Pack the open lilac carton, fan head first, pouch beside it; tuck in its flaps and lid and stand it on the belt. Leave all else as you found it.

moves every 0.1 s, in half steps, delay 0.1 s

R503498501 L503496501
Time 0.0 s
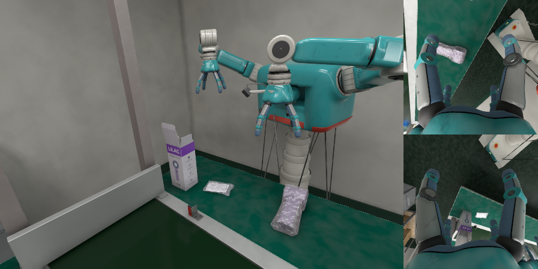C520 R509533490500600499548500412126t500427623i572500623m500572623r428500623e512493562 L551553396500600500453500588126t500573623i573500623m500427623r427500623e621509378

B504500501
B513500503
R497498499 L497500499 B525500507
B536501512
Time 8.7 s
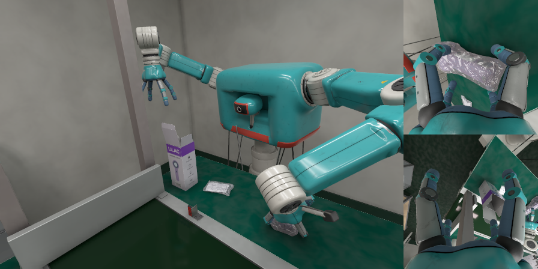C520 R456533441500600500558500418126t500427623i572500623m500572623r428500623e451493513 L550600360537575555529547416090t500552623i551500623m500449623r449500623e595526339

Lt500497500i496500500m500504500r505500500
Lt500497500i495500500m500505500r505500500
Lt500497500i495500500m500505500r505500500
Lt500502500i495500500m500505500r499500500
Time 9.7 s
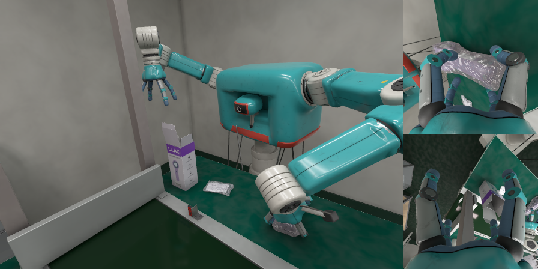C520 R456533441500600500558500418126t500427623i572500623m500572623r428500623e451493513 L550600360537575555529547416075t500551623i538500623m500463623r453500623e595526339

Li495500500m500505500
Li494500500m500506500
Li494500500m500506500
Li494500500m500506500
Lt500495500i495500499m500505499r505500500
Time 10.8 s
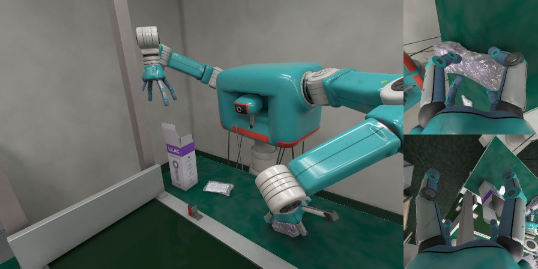C520 R456533441500600499558500418126t500427623i572500623m500572623r428500623e451493513 L550600360537575555529547417063t500548623i529500622m500472622r454500623e594526339

R500500504497502499500t500505502i492500503m500492503r508500503 L501494502t500488498i487500496m500512496r518500497
R498504507496502495500t500519504i472500505m500472505r528500505 L501486502t500487499i488500497m500511497r519500497
R497506510495502493500t500503501i495500501m500495501r505500501 L503474503t500487498r521500496
R495506510495504493500t500514502i479500502m500479502r521500502 L503464503i494501499m499505500r520501497
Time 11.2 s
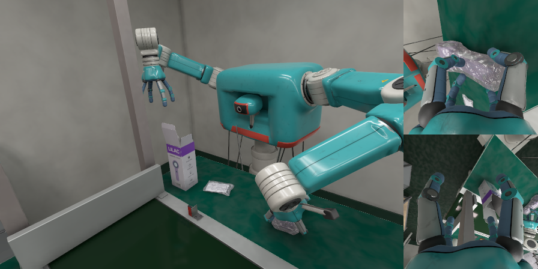C520 R455535442503600497557496418102t500440626i555500627m500555627r445500627e449494515 L550597360537575555529547416051t500546623i519500620m500481619r455500623e595525339

R494510513492506490500t500492497i513500496m500513496r487500496 L503454503496500501500t500489499i494500498m500506498r519501497
R492516518489506487500t500504500i495500500m500495500r505500500 L501446502495500504500
R490520519488506485500t500490497i515500496m500515496r485500496 L496440501492500507500
R490522519489508483500t500494498 L496436500486500509500
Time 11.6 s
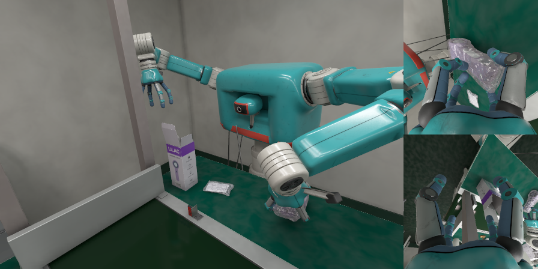C520 R453538445512599490552485416105t500439625i557500626m500557626r443500626e446498522 L550587360534578552527544415046t500546623i514500618m500486618r455500623e599519340

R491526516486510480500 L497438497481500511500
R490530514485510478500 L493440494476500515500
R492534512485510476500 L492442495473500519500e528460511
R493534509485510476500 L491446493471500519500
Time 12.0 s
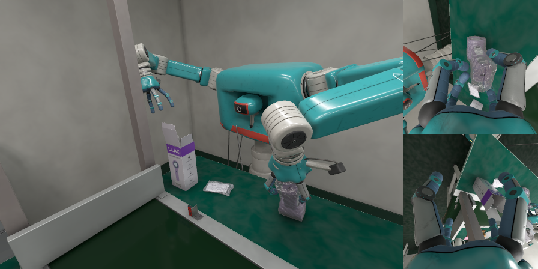C520 R451545448527594478542469415121t500433623i567500624m500567624r433500624e443506531 L548575359525589537523532408044t500544623i513500618m500487618r460500623e606511342

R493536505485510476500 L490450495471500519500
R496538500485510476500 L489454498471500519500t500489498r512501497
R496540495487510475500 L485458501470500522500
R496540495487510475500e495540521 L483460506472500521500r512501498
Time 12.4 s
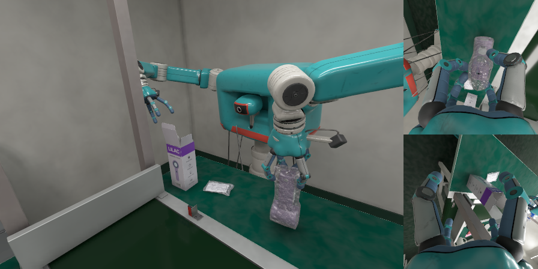C520 R450554447541585466529453417122t500432623i567500623m500567623r433500623e441515536 L545566357511598516520514403044t500544623i513500618m500487618r460500623e611505344

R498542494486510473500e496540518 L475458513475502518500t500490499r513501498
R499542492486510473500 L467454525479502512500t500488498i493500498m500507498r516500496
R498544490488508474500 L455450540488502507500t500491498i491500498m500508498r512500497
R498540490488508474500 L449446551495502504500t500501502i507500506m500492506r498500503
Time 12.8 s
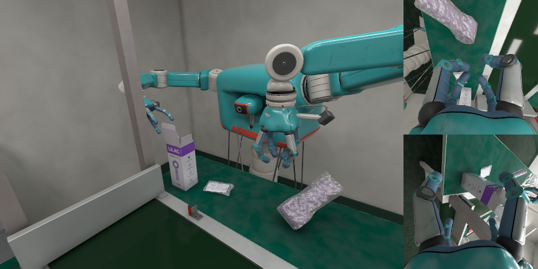C520 R450563445554571455512441420122t500432623i567500623m500567623r433500623e441525539 L537556362501600501518501402025t500529621i509500617m500491617r477500619e608502345

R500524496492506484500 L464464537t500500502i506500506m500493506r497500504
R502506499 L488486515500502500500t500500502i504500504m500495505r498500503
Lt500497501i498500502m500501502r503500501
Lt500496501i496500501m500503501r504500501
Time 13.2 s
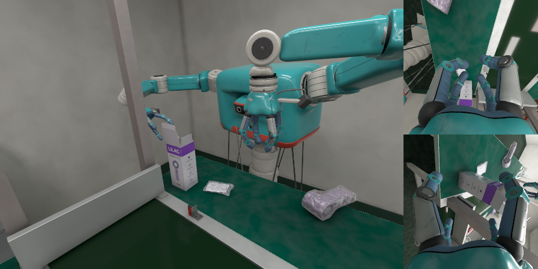C520 R450566444558566451506437422122t500432623i567500623m500567623r433500623e440529540 L533552367500600500517500401031t500529623i514500623m500485623r475500623e602500345

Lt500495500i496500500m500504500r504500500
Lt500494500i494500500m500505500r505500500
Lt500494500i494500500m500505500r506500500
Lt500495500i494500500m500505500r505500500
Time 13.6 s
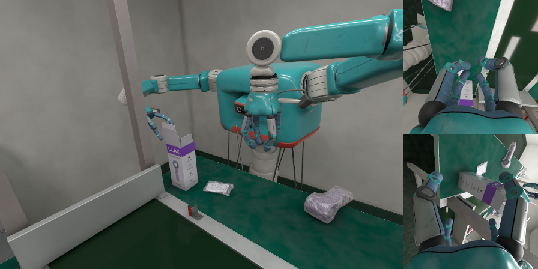C520 R450566444558566451506437422122t500432623i567500623m500567623r433500623e440529540 L533552367500600500517500401020t500522623i509500624m500489623r480500623e602500345

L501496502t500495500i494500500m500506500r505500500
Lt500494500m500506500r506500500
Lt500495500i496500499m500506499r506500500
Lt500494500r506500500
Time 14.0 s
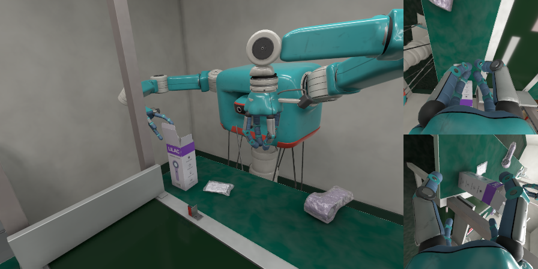C520 R450566444558566451506437422122t500432623i567500623m500567623r433500623e440529540 L532552367500600500517500401010t500516623i506500625m500492625r486500624e602500345

Lt500494500r506500500
Lt500494500r506500500
Lt500499499i502500498m500499498r500500499
L502500499498508501500t500509500i513500498m500488498r490500499
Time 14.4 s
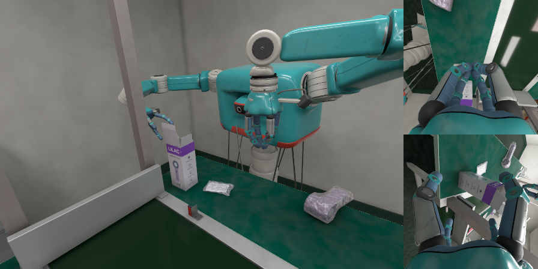C520 R450566444558566451506437422122t500432623i567500623m500567623r433500623e440529540 L532552367500600500517500401005t500510623i507500625m500492625r491500624e602500345

L503502497496518501500t500518499i521500498m500480498r481500499
L505506492494534502500t500524500i528500499m500474499r474500500
L506510487492552503500t500526500i530500500m500471500r471500500
L505514483491564505500t500527500i530500500m500471500r471500500
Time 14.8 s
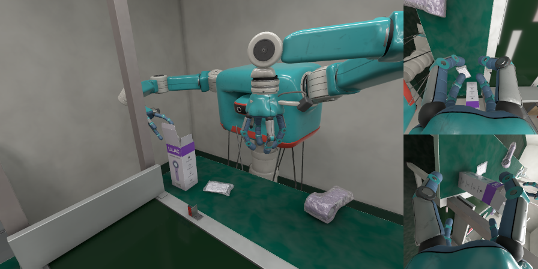C520 R450566444558566451506437422122t500432623i567500623m500567623r433500623e440529540 L533554365498600496492496400054t500535623i532500623m500468623r468500623e603501345

L506516481489572506500t500527500i529500500m500471500r471500500
L508516480489576504500t500523500i526500500m500474500r474500500
L508516482489576504500m500483499r483500499
L508516482487576505500t500507499
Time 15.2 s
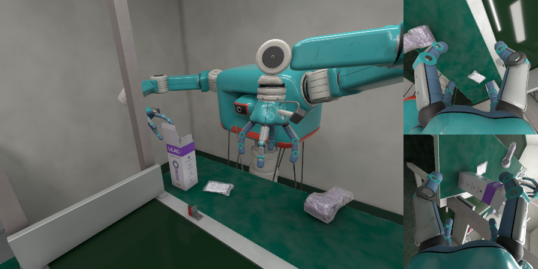C520 R450566444558566451506437422122t500432623i567500623m500567623r433500623e440529540 L534558360491599491442488420115t500564624i564500624m500436624r436500624e608504344

L508516480486576503500e531502503
L508516480484576502500
L506516481481576501500
L506518481480574499500
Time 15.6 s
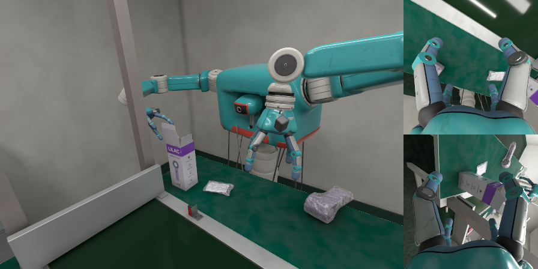C520 R450566444558566451506437422122t500432623i567500623m500567623r433500623e440529540 L535562356484598487408480465120t500567623i567500624m500434623r434500623e614505345

L508518480478574498500
L508516482477574496500
L508516482477574496500
L506516481477574496500
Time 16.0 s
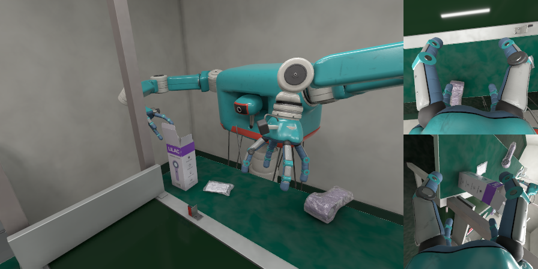C520 R450566444558566451506437422122t500432623i567500623m500567623r433500623e440529540 L536566352477596481404481522120t500567623i567500624m500434623r433500623e619507345

L508518480475574496500
L508518480473572495500
L508516480471570491500
L506516481469570490500
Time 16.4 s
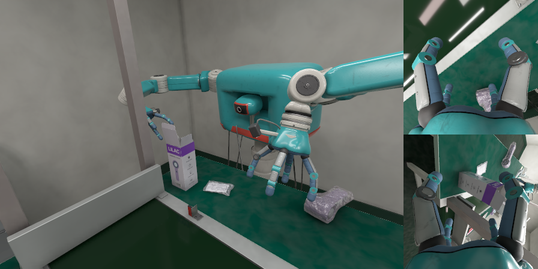C520 R450566444558566451506437422122t500432623i567500623m500567623r433500623e440529540 L537570347470593477429495571120t500567623i567500624m500434623r433500623e624508347

L506516481469570490500
L508518480466570489500
L508516480466568489500
L506516483469566490500
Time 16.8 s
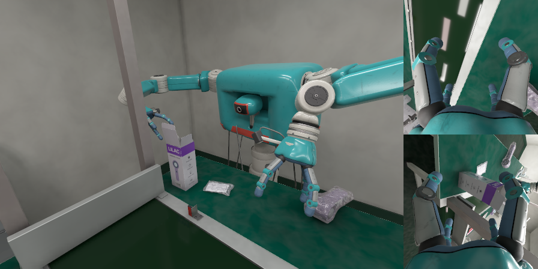C520 R450566444558566451506437422122t500432623i567500623m500567623r433500623e440529540 L538574342463589472474519595120t500567623i567500624m500434623r433500623e627509348

L505514485473558491500
L506510487478544493500
L504504492486530497500
L503502497493516498500
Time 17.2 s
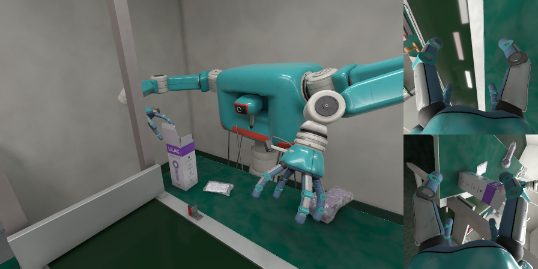C520 R450566444558566451506437422122t500432623i567500623m500567623r433500623e440529540 L538577340458586471508535593120t500567623i567500624m500434623r433500623e630509349

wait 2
L500496500
hold
B495500500
B484500500
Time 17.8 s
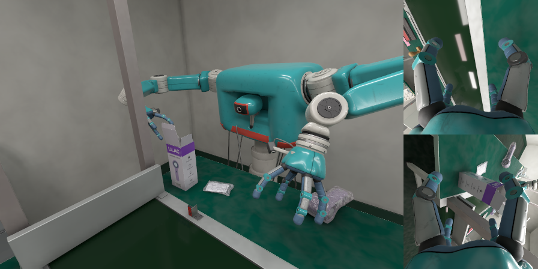C520 R450566444558566451506437422122t500432623i567500623m500567623r433500623e441529540 L539577339458586471510536593120t500567623i567500624m500434623r433500623e631509349

B471500500
B460500500
B451500500
B443500500
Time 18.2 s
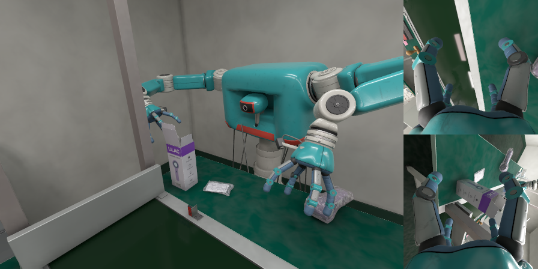C520 R461566452558566451506437422122t500432623i567500623m500567623r433500623e455529550 L550577348458586471510536593120t500567623i567500624m500434623r433500623e645509359

B438500500
B436500500
B439500500
B442500500
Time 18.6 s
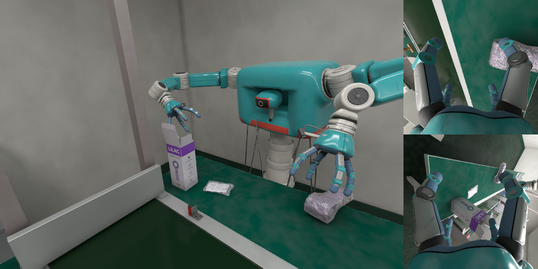C520 R483566468557566451506437422122t500432623i567500623m500567623r433500623e476529565 L572577363457586471510536593120t500567623i567500624m500434623r433500623e666509374

B451500500
B460500500
B472500500
B484500500
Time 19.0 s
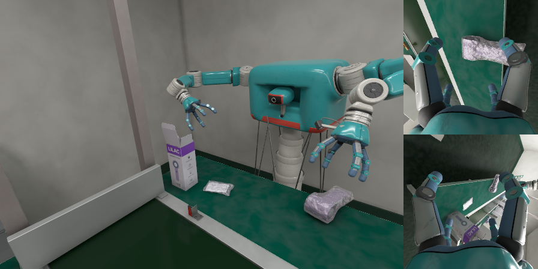C520 R499566479557566451506437422122t500432623i567500623m500567623r433500623e490529575 L588577374457586471510536593120t500567623i567500624m500434623r433500623e680509384

hold
hold
hold
hold
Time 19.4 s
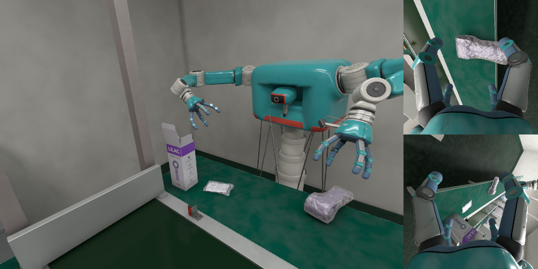C520 R501566480558566451506437422122t500432623i567500623m500567623r433500623e492529576 L589577375458586471510536593120t500567623i567500624m500434623r433500623e682509385

L505516502494500507500
L506540504490502512500
L509560507487502518500
L510570509486502520500
